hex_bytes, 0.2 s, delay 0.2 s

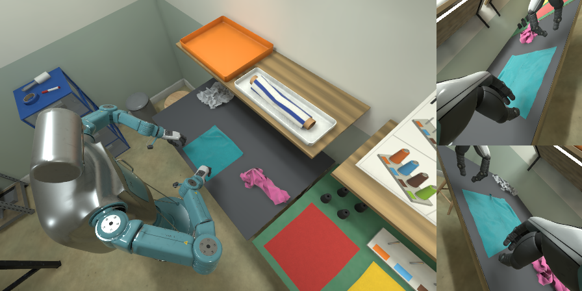R -201 999 391, 3 100 8, 39 -9 92, 18, tips 15 30 124, 21 63 125, 4 63 125. L -360 999 602, 10 100 2, -99 10 -12, 18, tips 15 -30 124, 21 -63 125, 4 -63 125. Base. Camera 1073, -11 86 50, 99 13 0

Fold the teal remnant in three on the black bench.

800800800800800800CF4800800800800800800800800800800800800800800800D0080080080080080080080080080080D801800
